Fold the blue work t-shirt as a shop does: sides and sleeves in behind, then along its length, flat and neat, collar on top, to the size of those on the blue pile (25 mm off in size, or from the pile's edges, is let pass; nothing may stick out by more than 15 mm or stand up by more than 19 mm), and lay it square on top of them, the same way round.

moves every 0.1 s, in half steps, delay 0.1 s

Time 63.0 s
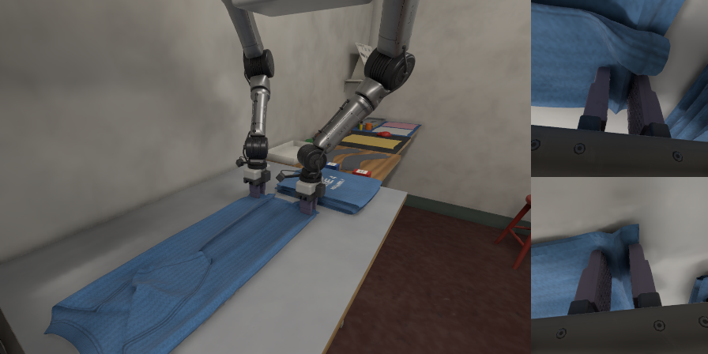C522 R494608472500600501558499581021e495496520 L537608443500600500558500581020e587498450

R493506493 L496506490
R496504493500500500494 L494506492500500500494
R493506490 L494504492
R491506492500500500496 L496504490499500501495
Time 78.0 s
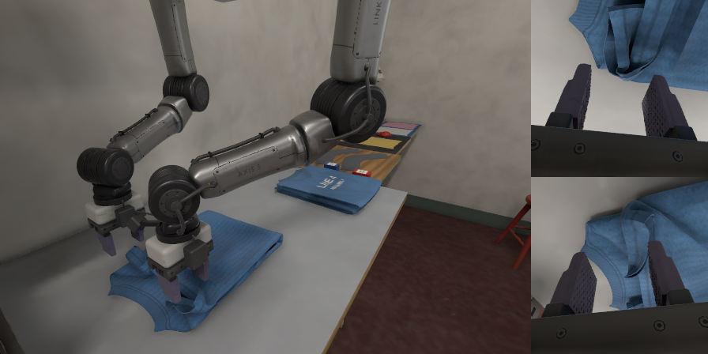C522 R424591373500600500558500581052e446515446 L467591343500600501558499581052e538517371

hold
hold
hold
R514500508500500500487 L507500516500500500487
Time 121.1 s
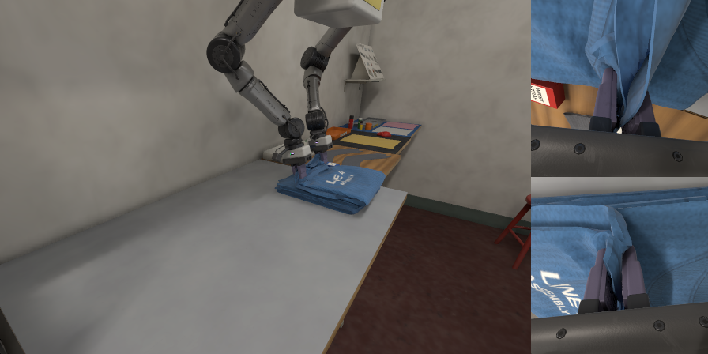C522 R534593479522596485420526555009e472487469 L562593520521597486421526555009e557489583

R499500501
hold
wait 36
R496506501 L500506500
R494512503501500501510 L499512501500500500510
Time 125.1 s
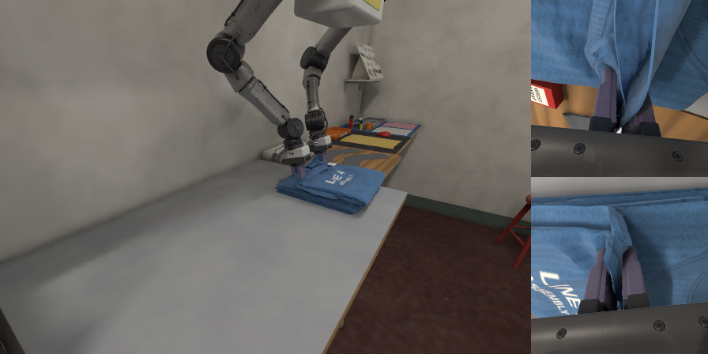C522 R534593479522596485421526555009e472487469 L562593520521597485421526555009e556489583

R492510506504500504500 L496510504501500504500
R489506509504500507522 L493506507506498508522
R487504507504500510500 L490504507507498510500
R486504509507500510533 L487502507506500508523
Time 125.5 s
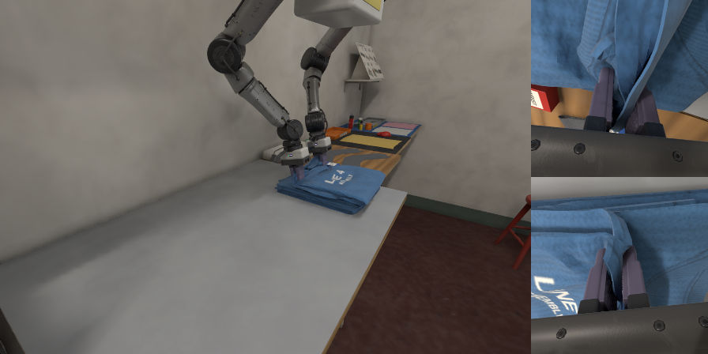C522 R532595480520597487420524555009e473488469 L561595521519597487420523556019e557490583

R489502506507500510500 L487500507506500508500
R492500506506500508521 L490500507506500508513
R492500509506498508500 L490500507506500508500
R489500509506500508500 L489500509506500508500
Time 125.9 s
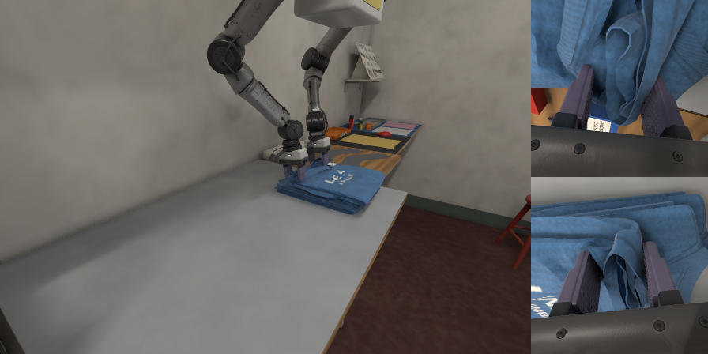C522 R530595481513599491419515557047e473488467 L559595523513599491419515556050e558490583

R484498510504500507500 L484498510504500507500
R479494513 L482496513
R479490516503500503500 L476490516503500503500
R479486516503500503497 L477484514504500504497e497488511
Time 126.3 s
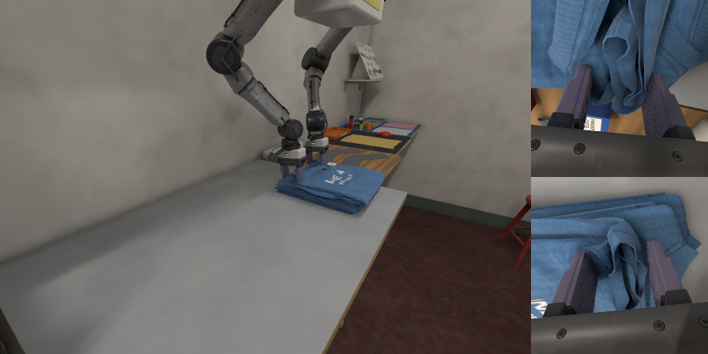C522 R526594484508600494418510556050e472487467 L556594525508600494418510557050e558490584

R482480513503500506496 L482478513503500506496
R486474511 L486474511501500504500
R492470506503500503500 L493470507503500503500
R499466501504500504497 L500468500503500503497
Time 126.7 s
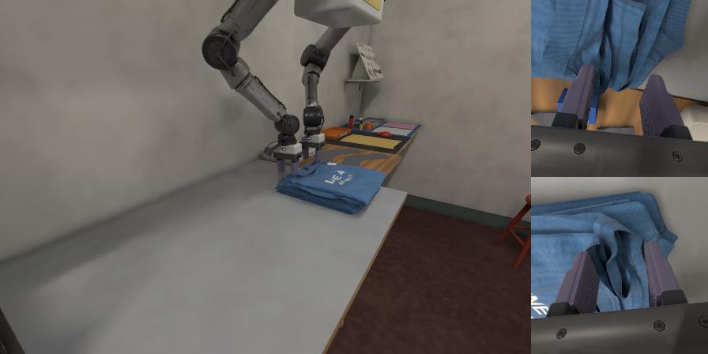C522 R522590487505600496418506557046e469484467 L552590528505600496418506557046e557486587

R511466491 L510468493504500504500
R520468486501500504495 L520468486501500504495
R528472480 L530470479501500504500e516506507
R537476474501500501494 L537476474501500501494e518512501
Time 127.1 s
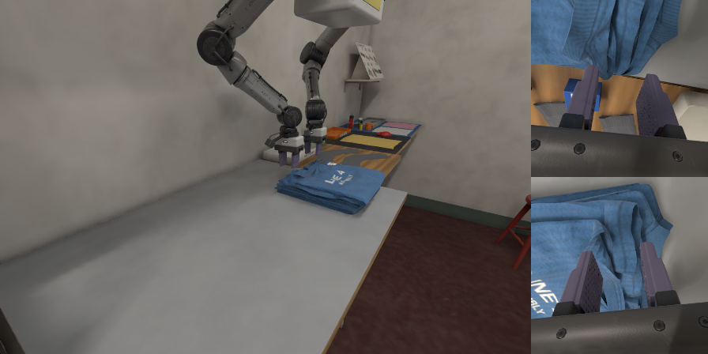C522 R524583485502600499418502557038e466482466 L553583526502600499418502557038e557484590

R542482469501500501500 L542482469501500501500e518518493
R545486466501500501495 L545488466501500501495e517522489
R548492466 L548494466e517524486
R545498469501500501495 L547496467500500500496e517526483
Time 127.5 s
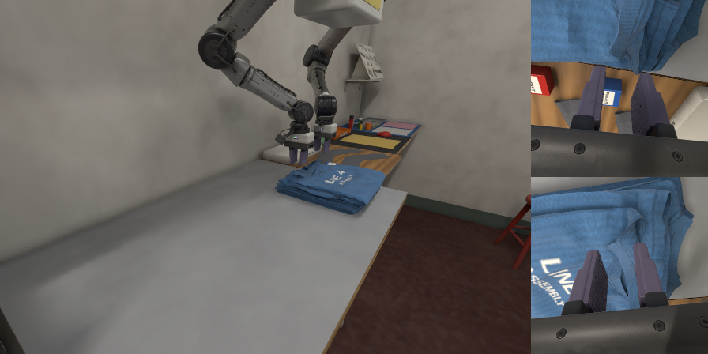C522 R533578479501600500418501557027e468485463 L562578520500600500418500557027e561488589

R539502472 L541500470e517524483
R535504473 L535504476500500500497e515522482
R528504480 L528504480e513518484
R521504484 L521504484e510514487
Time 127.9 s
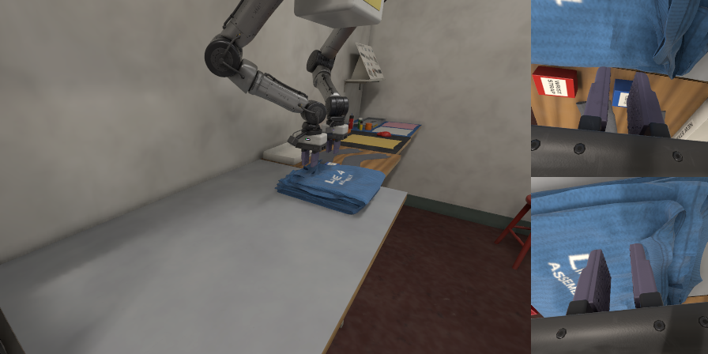C522 R542578473500600501418500557022e472490460 L571578514500600500418500557020e564493585

L510504493
R503502497499500499497
hold
hold
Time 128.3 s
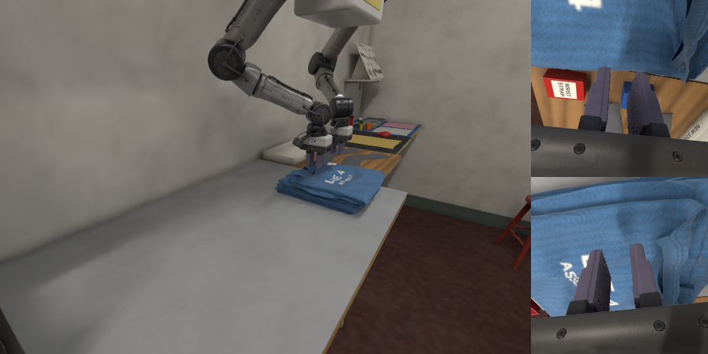C522 R544579471500600500418500557022e474492460 L574579512500600500418500557020e566495584

hold
hold
hold
hold
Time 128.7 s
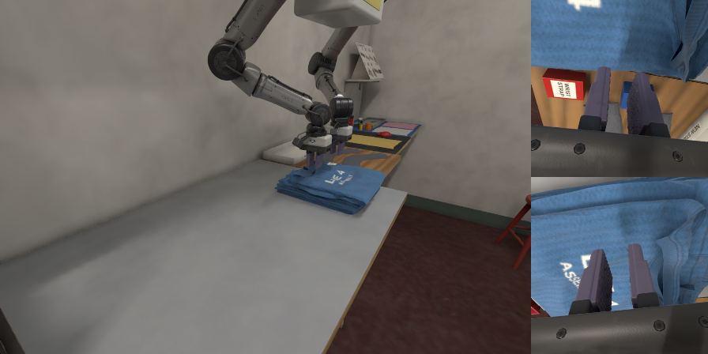C522 R544579471501600500418501557019e474492460 L574579512500600500418500557020e566494584

hold
hold
R501500499
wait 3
R480502514499496499514 L482502516499504499513
R458504528497494497527 L462506533496510496526
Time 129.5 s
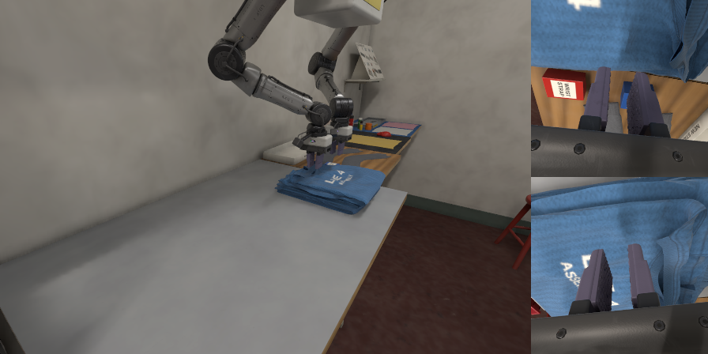C522 R545579471501600500418501557019e474492460 L574579512500600500418500557020e566494584

R441508537497492494500 L448510544496512496500e490472530
R446514534496490493535 L451512541497512494539e493476524
R458518526497492494500 L461518534497510494500
R463522523499494496527 L468522530496508496535
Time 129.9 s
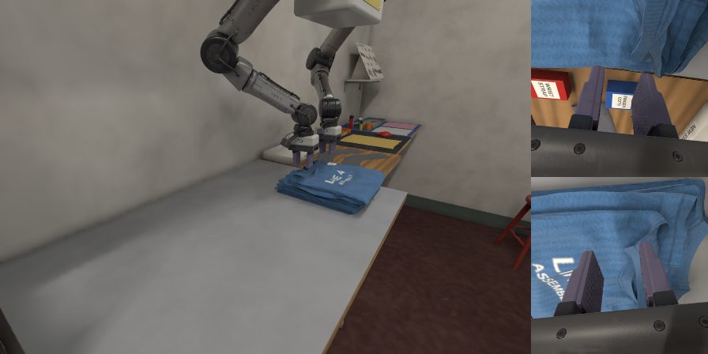C522 R534581477504600497414505551042e469487461 L565581520504600497423505563034e564489589

R472524517497496497500 L476524521497506497500
R482526513499496499500 L483526514499504499500
R492526506 L490526507499502499500
R496526501 L497526503
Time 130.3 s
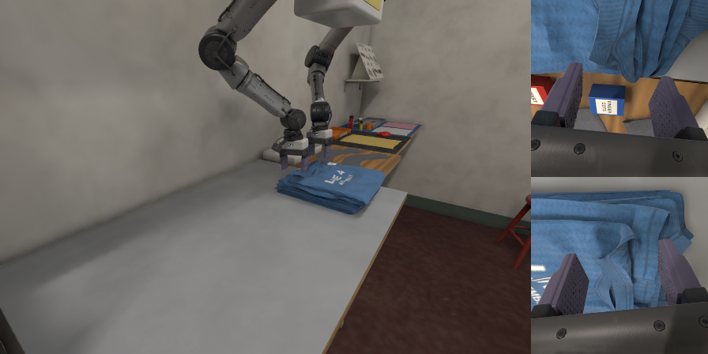C522 R528586481507600496413508548069e468485462 L559586525506600495426508567069e562488590

R499522501 L499522501
R500518500 L500518500
R500520500 L500520500
R500522500 L500522500e510514490
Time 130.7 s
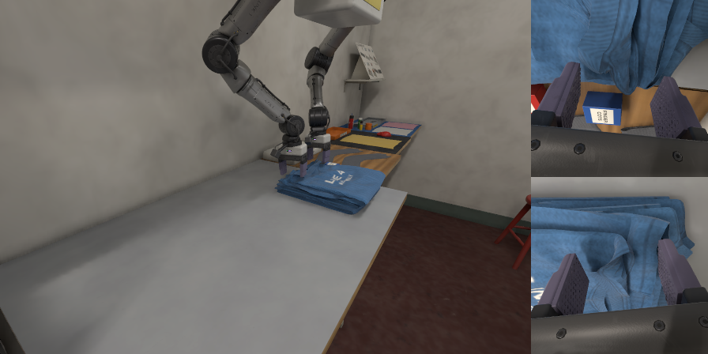C522 R527591481507600496413508548069e470488462 L558591525506600494426508567069e562489587

R500522500 L500522500
R500520500 L501520501500502500500
R500516500 L500516500
R500514500 L500514500
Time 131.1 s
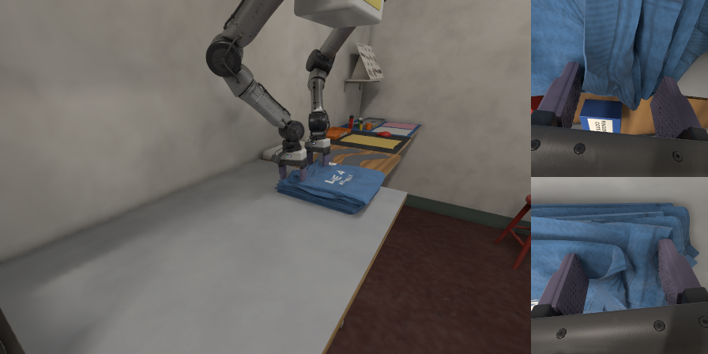C522 R527596481507600496413508548069e472490462 L558596525506600494427508567069e563492585

R500512500 L500512500
R500510500 L500510500
hold
R500506500 L500506500
